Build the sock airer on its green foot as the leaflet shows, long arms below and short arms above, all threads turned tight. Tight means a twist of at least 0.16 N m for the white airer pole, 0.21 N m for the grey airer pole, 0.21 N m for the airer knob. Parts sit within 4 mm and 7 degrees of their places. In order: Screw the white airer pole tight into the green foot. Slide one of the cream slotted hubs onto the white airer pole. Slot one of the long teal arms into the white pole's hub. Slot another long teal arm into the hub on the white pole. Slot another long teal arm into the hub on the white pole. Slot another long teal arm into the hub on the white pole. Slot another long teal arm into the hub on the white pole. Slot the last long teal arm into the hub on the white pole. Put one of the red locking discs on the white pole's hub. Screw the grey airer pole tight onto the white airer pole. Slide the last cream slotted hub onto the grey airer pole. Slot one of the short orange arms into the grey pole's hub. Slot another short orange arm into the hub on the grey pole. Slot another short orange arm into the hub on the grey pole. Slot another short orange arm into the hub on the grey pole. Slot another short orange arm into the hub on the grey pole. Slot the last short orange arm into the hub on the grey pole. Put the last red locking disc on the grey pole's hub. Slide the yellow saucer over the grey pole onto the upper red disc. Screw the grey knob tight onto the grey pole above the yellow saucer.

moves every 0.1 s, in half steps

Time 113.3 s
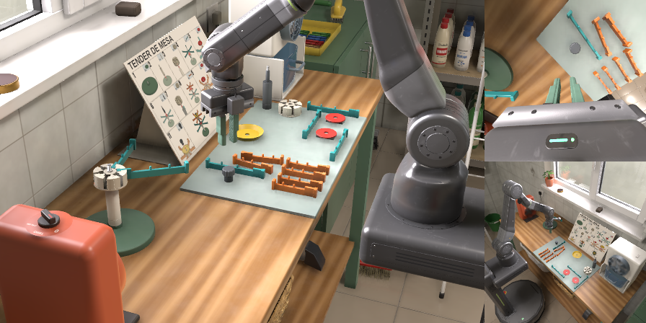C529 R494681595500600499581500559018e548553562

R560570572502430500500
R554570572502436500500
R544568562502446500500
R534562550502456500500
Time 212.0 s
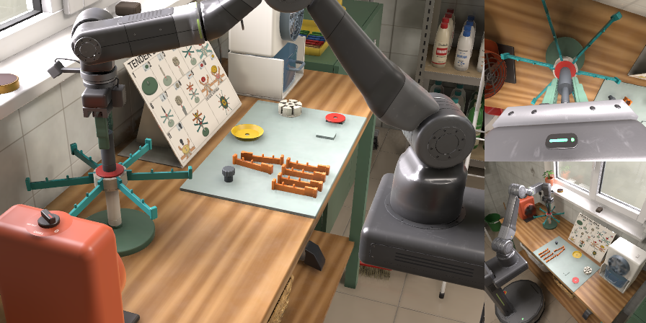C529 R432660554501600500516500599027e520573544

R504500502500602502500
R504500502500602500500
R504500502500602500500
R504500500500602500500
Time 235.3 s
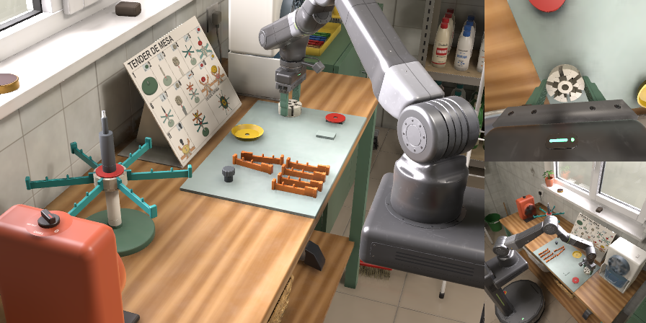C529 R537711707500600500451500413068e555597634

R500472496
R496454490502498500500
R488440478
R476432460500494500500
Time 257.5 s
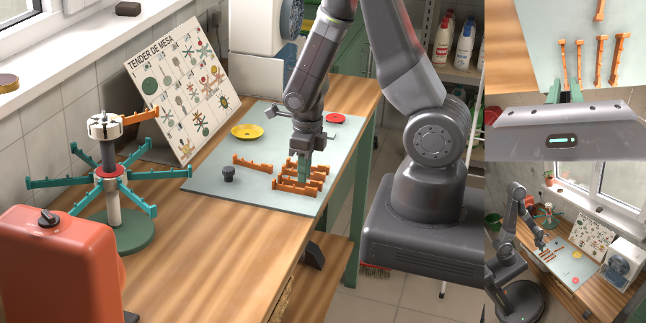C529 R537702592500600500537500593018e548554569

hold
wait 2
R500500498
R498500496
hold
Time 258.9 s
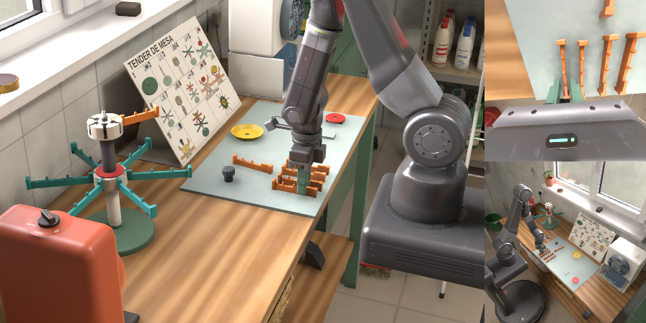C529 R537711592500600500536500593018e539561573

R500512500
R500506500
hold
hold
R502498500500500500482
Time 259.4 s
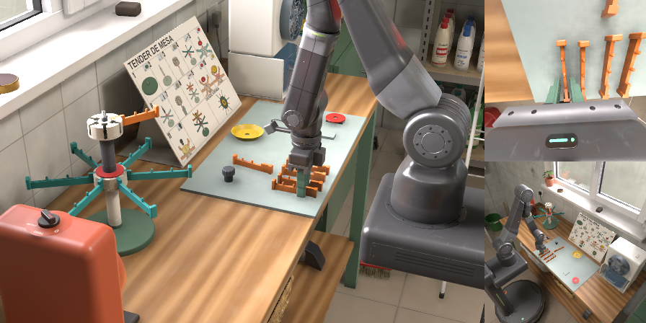C529 R537712592500600500536500593018e536562574

hold
hold
hold
hold
hold
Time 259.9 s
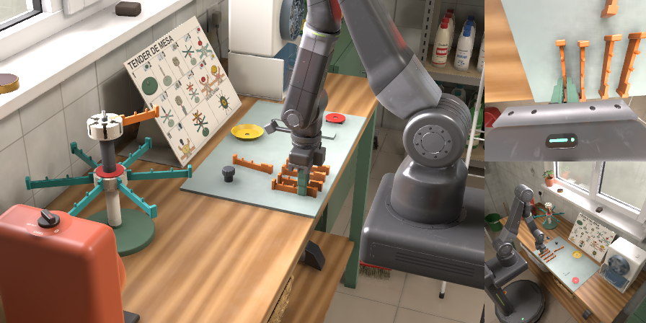C529 R537712592500600500536500593005e537562574

R502486498
R502470498
R502446498
R500426498
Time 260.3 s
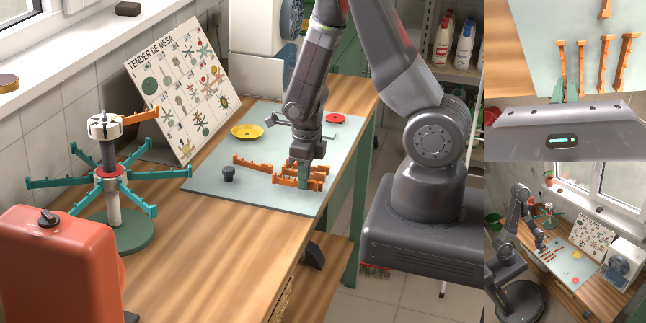C529 R537706592500600500536500593005e544557571

R488412496500502500500
R474408494500506500500
R452406488500508500500
R432406482500512500500
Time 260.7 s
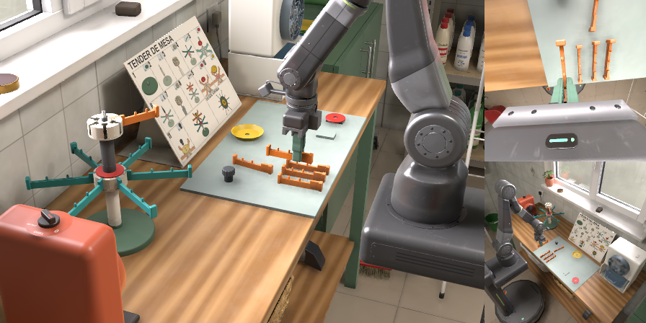C529 R531686590500600500539500592005e565546561

R410406478500518500500
R392406476500524500500
R384408474498526500500
R382408472498528500500
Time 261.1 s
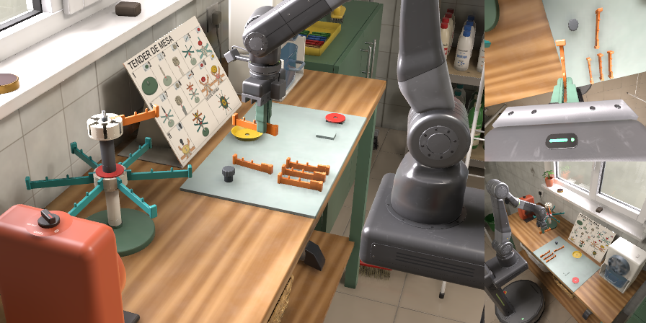C529 R509665585500600500554500584005e570544555

R382406472498532500500
R380408472500534500500
R380420472500534502500
R380436472500536502500
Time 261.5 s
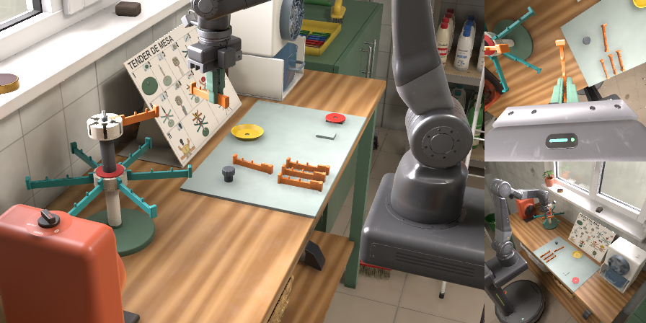C529 R484645579500600500573499569005e563546553

R382460472498536502500
R382480472498538500500
R380494472500538500500
R384500472500538502500
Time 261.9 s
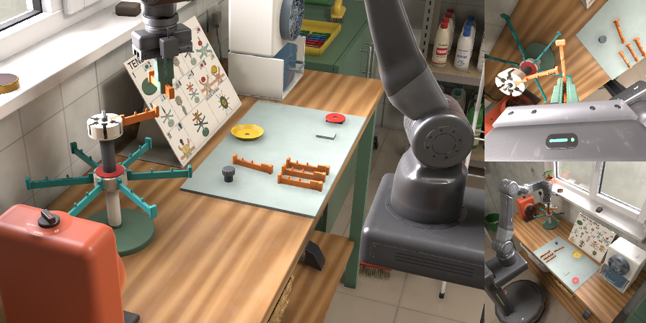C529 R458639573501600500589499545005e544554552

R392502474500536502500
R402502476500534502500
R420508482500528502500
R442512486500520502500
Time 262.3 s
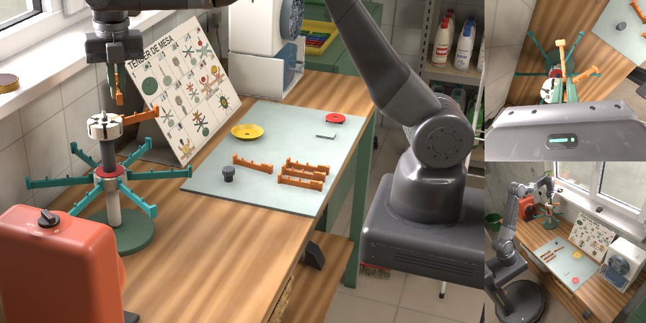C529 R436640567501600500598499522005e526567550

R466510492500512502500
R484508496500506502500
R496504500
hold
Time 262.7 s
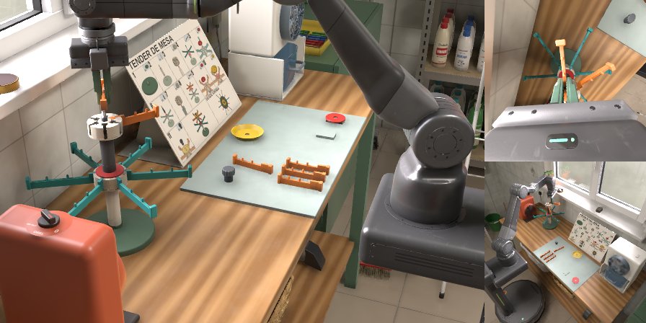C529 R431642566500600500599500516005e521571549

hold
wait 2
R502498502500502500500
R504498502
hold
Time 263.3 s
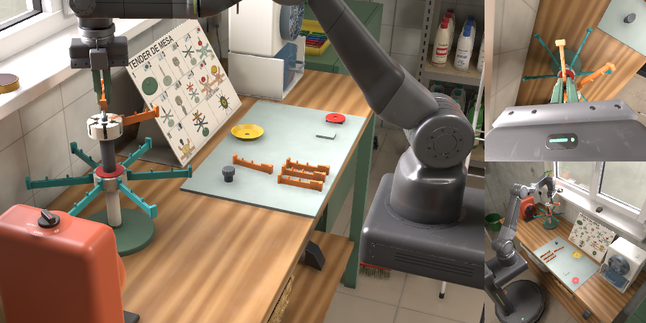C529 R431642566500600500599500515005e521571549

hold
hold
R502500502500498500500
R502504502500496500500
R500508500498496500500
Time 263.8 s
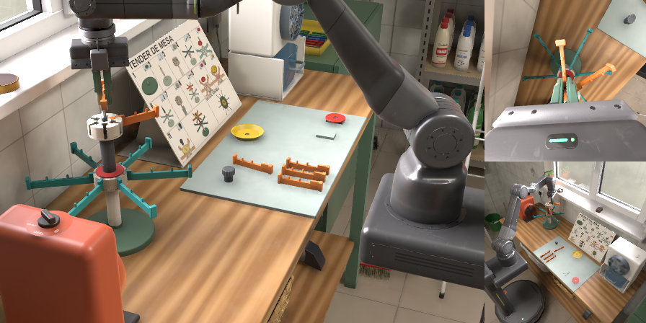C529 R431643566500600500599500516005e521571549

R502510500
R502510500
R504508500
R502508500
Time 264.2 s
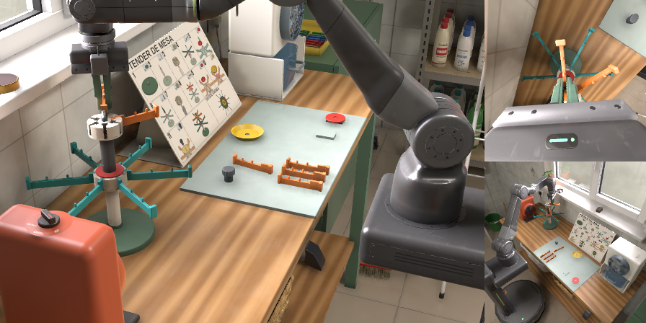C529 R430645566500600499598500517005e521572549

R502508502
R504510502
R504508502
R504508500
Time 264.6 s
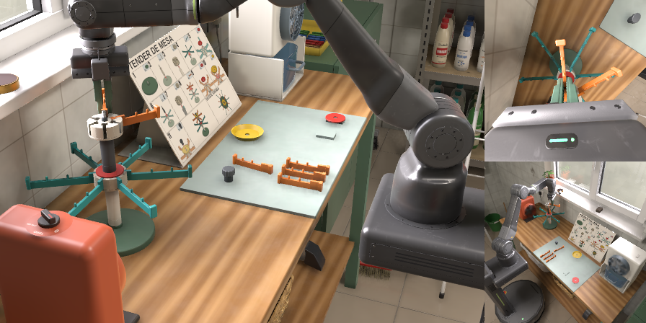C529 R430648566500600499598500517005e520572549

R502508500
R502508500
R502508502
R504510502
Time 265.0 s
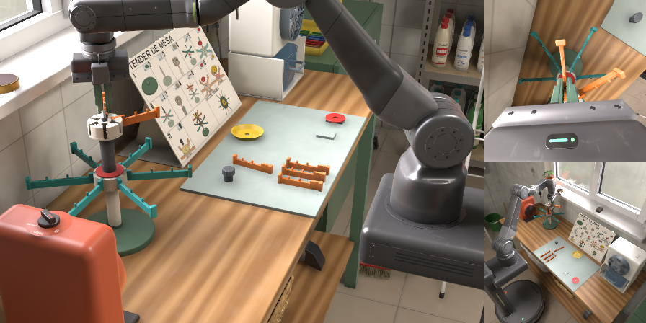C529 R430650566500600499598500517005e520573549

R504510502
R502506500
R502502500
hold
hold
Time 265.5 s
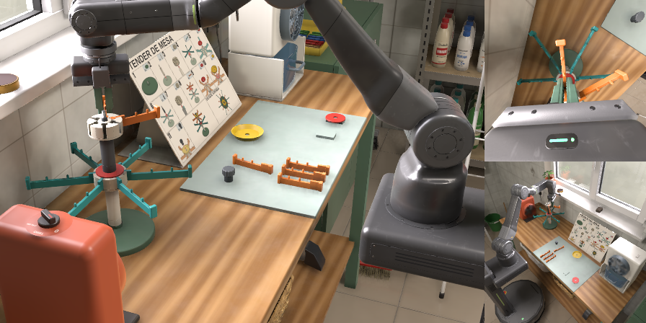C529 R430652566500600499598500517005e520573549

R502500502502500500513
hold
hold
hold
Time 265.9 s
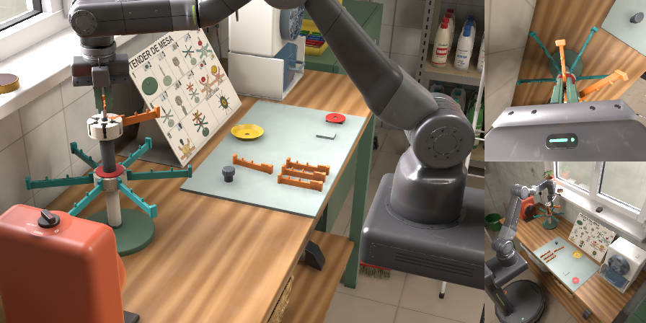C529 R430652566500600500598500517011e519573549

hold
hold
hold
hold
R504486500
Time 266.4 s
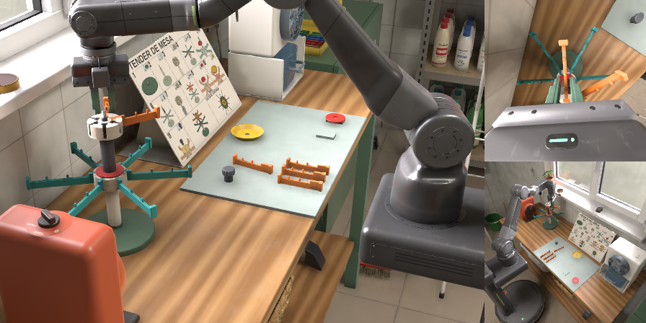C529 R430652566500600500598500517018e519573549

R504472500
R504460502
R506456506500498500500
R514460516500494500500
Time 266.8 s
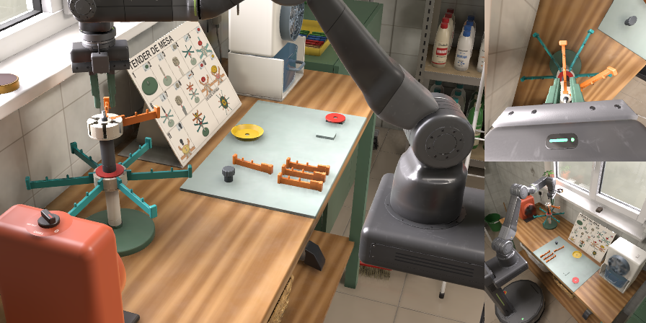C529 R431643567500600500598500519018e521571549

R524472530500492500500
R538482550498486500500
R552492564498480500500
R568504576500476500500
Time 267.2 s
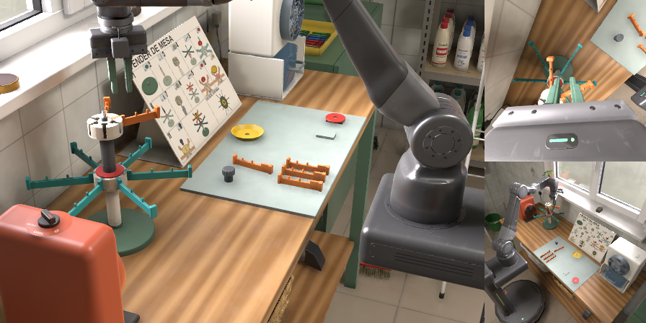C529 R440641579500600499595500530018e527566554

R580518582502472500500
R586540582500470500500
R590562578500470500500
R592578574502470500500
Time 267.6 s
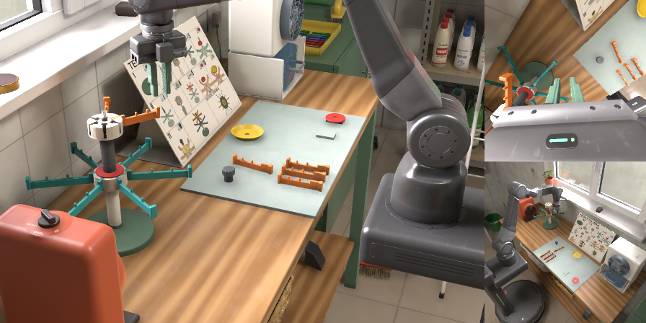C529 R458652596500600500586500551018e537559561

R596584568502468500500
R600588562500468500500
R602588558500470500500
R606586552502472500500
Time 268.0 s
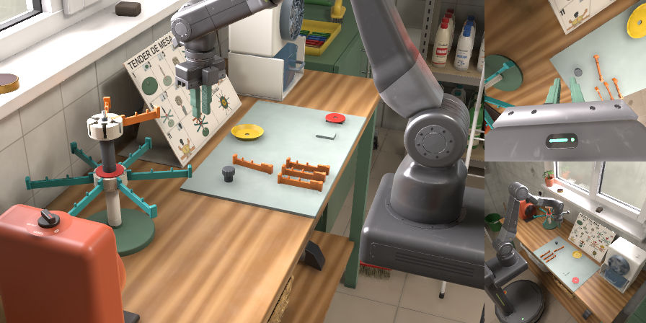C529 R480671610500600499572501570018e542557568

R610586546502472498500
R610588540500472498500
R604588534500474500500
R590582526502478500500
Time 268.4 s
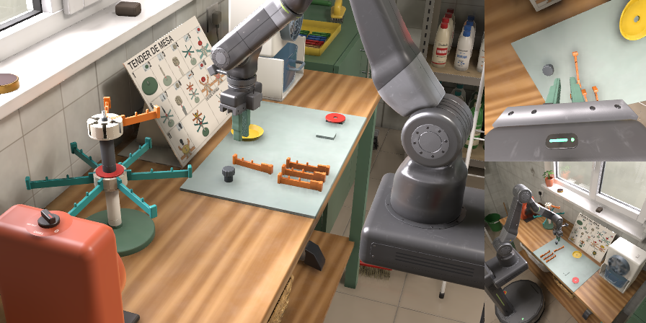C529 R503691618500600499556501583018e544559577

R574574518502484500500
R550556510502490500500
R530538504500494500500
R514518500
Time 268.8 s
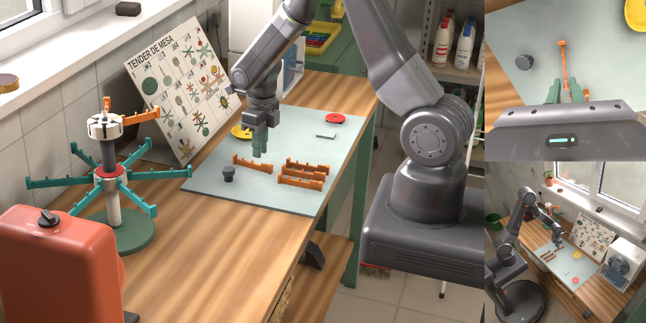C529 R512702621500600499550501587018e541563584

R506504500
hold
hold
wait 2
R500498496
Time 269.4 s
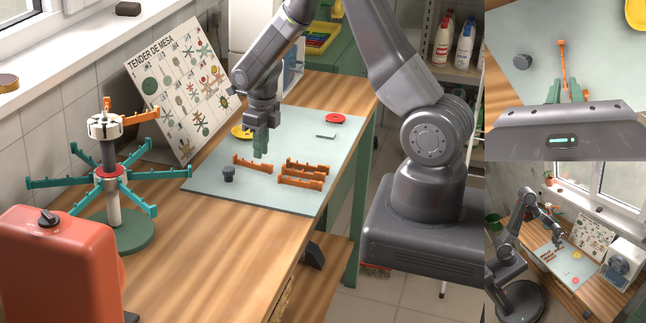C529 R513702621500600499550501587018e541563584

hold
R500500496
hold
R502498498
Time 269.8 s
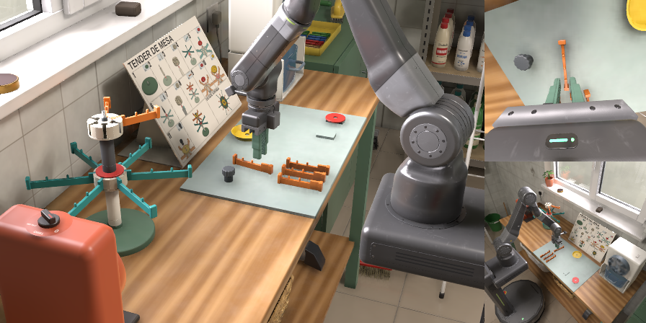C529 R512702620500600499550500587018e540563584

hold
R502504498
R502514498
R504524498
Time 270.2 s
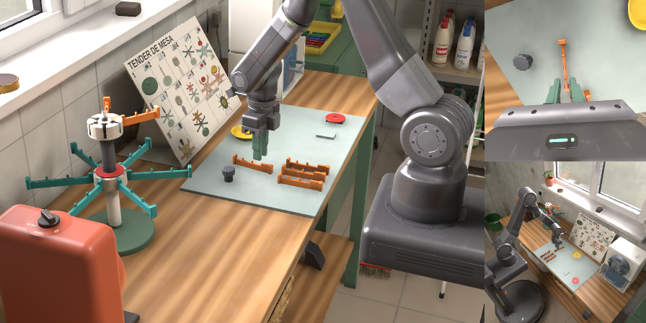C529 R512704620500600499550501587018e540564584

R504532500502500500500
R502534500
R500526498
R502516498
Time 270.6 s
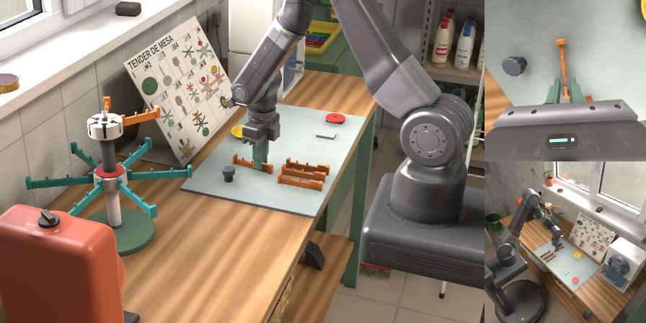C529 R513711620500600500550500587018e535568587

R502508498
hold
hold
R500498500500500500482
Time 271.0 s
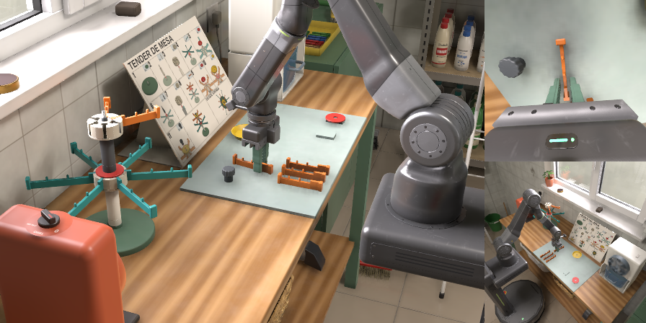C529 R513712620500600500550500587018e534569587

hold
R502500498
hold
hold
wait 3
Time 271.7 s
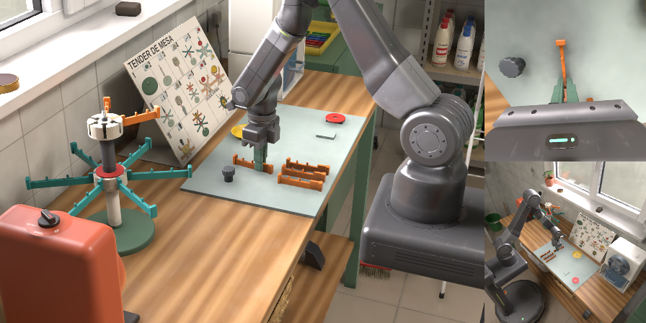C529 R513712620500600500550500587005e534569587

R502486498
R502470498
R500444500
R500424500
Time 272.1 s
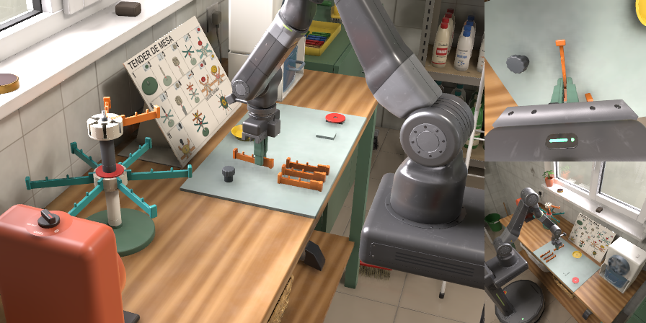C529 R513705620500600500550500587005e539565585

R496412498
R486408494500498500500
R466406488500496500500
R448406484500496500500
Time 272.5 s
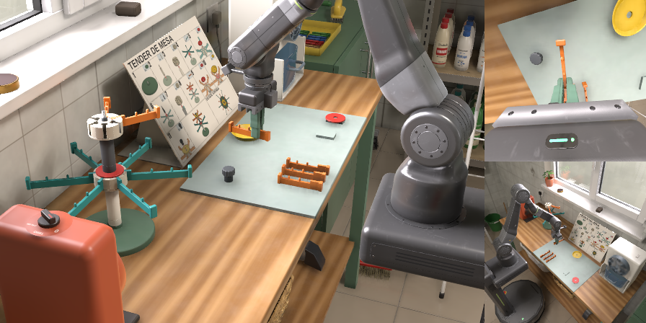C529 R509686619500600500549500587005e550555576

R426406476500494498500
R408406468498494500500
R396406458498494500500
R392406452500492500500
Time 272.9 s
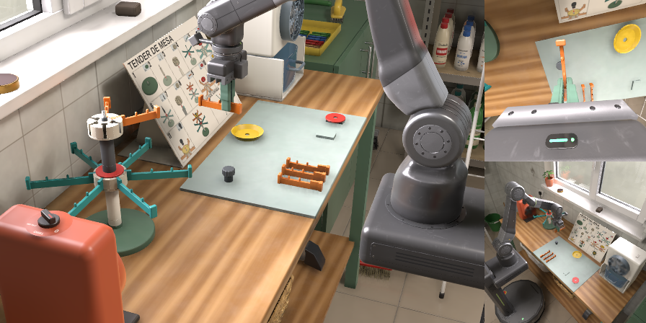C529 R489665613500600500545500589005e551553568

R394406448500492500500
R396406444
R398410440498496502500
R400416436500494502500
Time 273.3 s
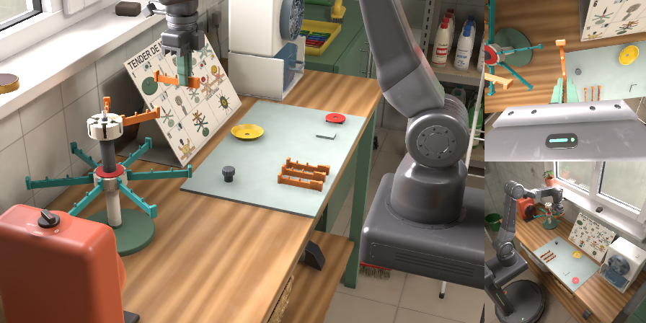C529 R466644601501600500541500591005e545555563

R404434432500494502500
R408456428
R410480424498496500500
R412498420
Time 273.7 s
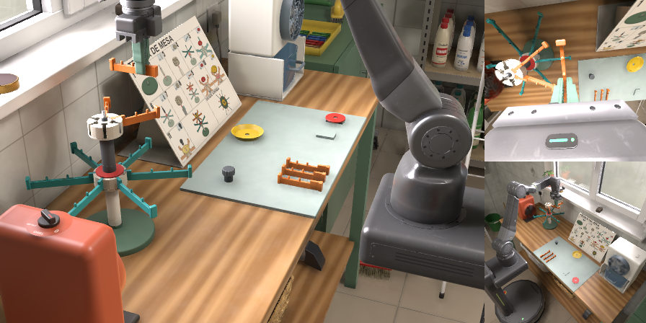C529 R445634585500600500538500593005e533562557

R416510416500496500500
R422514416500496502500
R434518422
R446520432500498502500
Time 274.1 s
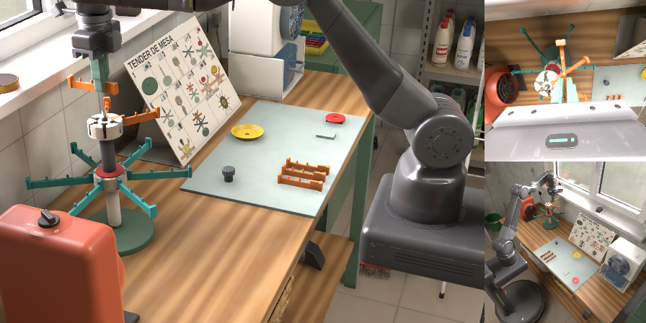C529 R428637567500600500535499593005e519573549

R462522448
R474520464498498500500
R488514482
R498510494
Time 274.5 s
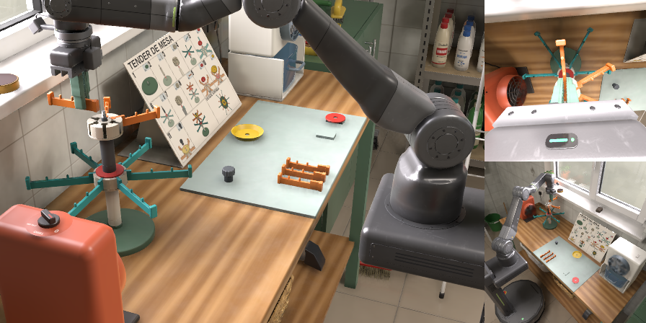C529 R421641558501600500534500594005e513580545

R502502500500500502500
hold
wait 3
R504498502
R506498504
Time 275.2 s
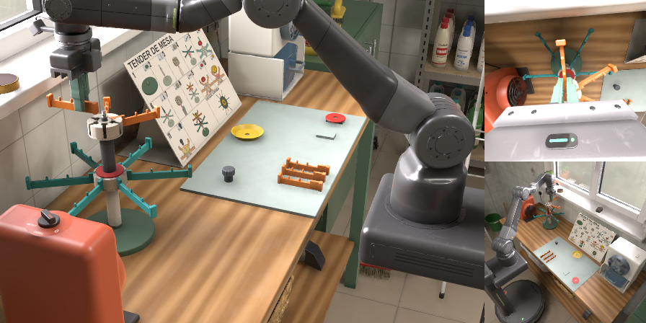C529 R421642558500600500534500594005e513580545

hold
hold
hold
hold
R502502504500504500500
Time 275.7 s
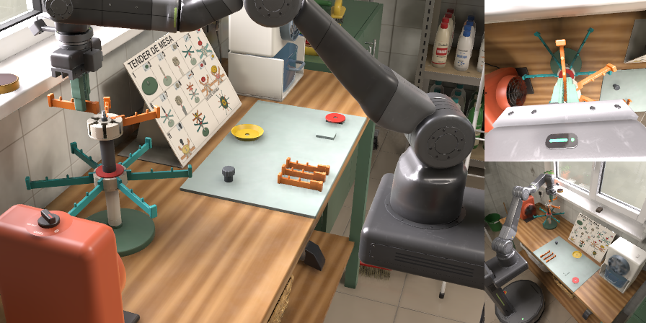C529 R421642558500600500535500594005e514580545

R502506506500506500500
R502510504500504500500
R504510502500502500500
R504508502
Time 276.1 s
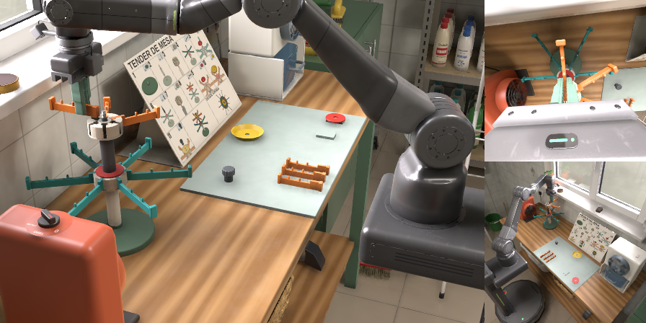C529 R421645559500600500537500593005e513580546

R504508502
R504508502
R502508500
R502508500
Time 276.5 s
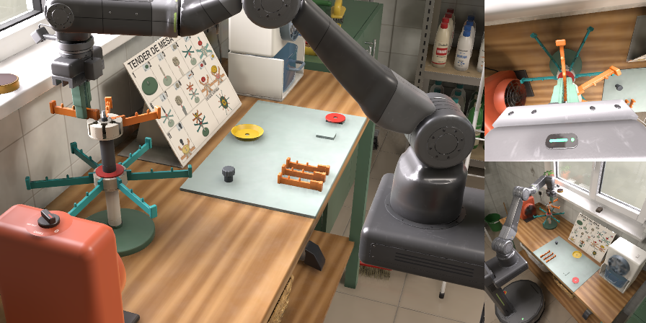C529 R421647559500600500537500593005e513580546

R504510500
R504510502
R502508502
R502508502
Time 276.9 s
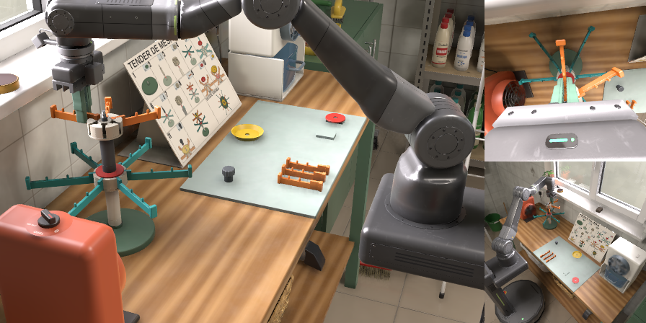C529 R421649559500600500537500593005e513581546

R504510500
R504510500
R504508502
R502504502
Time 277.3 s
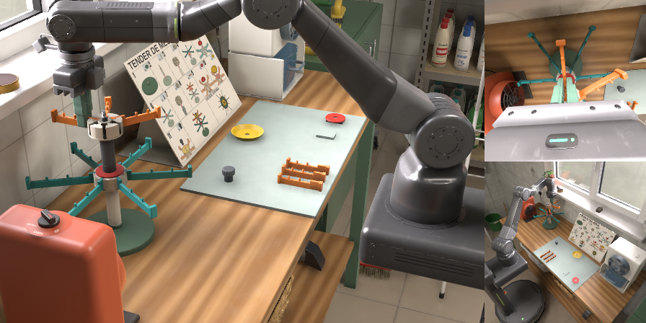C529 R421651559500600500537500593005e513581546

hold
hold
R504500502500500500513
hold
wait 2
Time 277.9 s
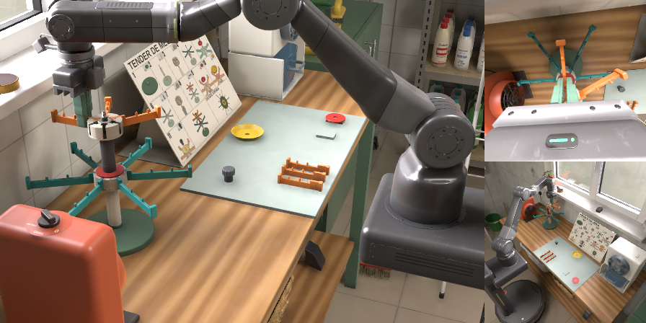C529 R421651559501600500537500593011e512581546

hold
R502498500
R502498500
hold
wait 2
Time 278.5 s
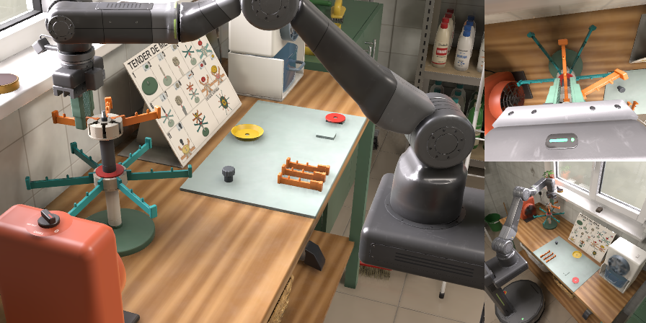C529 R421652559501600500537500593018e512581546

R504484500
R504468502
R506448502
R508436504
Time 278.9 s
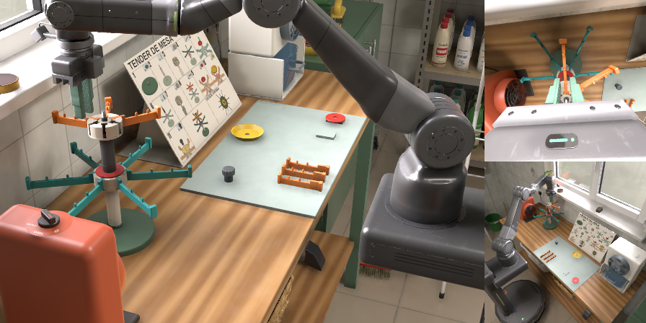C529 R422644559501600500537500593018e513580546

R522440508500498500500
R540454514500496500500
R564472520500496500500
R582488528500494500500
